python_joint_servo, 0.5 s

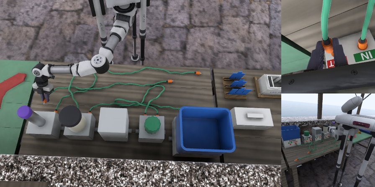R joints 31 88 97 77 -60 -80 -85, 554 -616 877, 45 -23 -87, 46 89 0, 18. Torso joints 648. Base. Camera 1189 -168 2139, -38 12 -92, 26 97 2
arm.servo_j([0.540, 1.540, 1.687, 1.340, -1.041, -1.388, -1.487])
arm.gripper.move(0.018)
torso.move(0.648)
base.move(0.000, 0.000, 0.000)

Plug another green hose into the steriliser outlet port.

arm.servo_j([0.642, 1.489, 1.686, 1.128, -1.015, -1.407, -1.559])
arm.gripper.move(0.000)
